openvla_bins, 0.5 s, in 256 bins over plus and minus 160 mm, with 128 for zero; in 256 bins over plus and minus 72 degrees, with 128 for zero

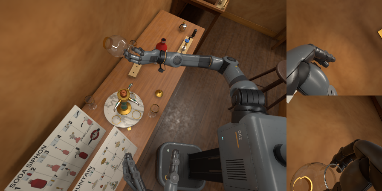R -63 -212 730, -83 -51 22, -50 50 -71, 48, tips 18 12 124, 26 77 124, 6 78 125, -14 43 56. L 22 151 371, -9 -93 36, 99 -4 15, 96, tips 17 13 122, 29 -106 123, 6 -107 125, -18 -107 121. Base. Camera 1012, 10 -43 -90

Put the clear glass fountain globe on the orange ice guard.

119 149 101 91 146 125 89 128 128 128 128 128 128 128 128 128 128 128 128 128 128 128 128 128 128 255 128 128 128 128 128 128 128 128 128 128 128 128 128 128 128
